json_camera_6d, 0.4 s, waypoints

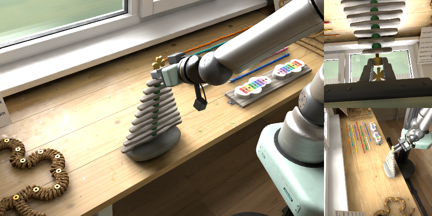R -7 -95 992, -57 -3 82, -77 38 -52, 20. Base. Camera 1617, 7 -76 -65
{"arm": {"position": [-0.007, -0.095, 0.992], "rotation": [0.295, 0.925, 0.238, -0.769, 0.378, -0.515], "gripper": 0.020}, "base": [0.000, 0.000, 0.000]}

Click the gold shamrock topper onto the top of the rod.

{"arm": {"position": [-0.008, -0.089, 0.996], "rotation": [0.296, 0.926, 0.236, -0.768, 0.378, -0.518], "gripper": 0.010}, "base": [0.000, 0.000, 0.000]}
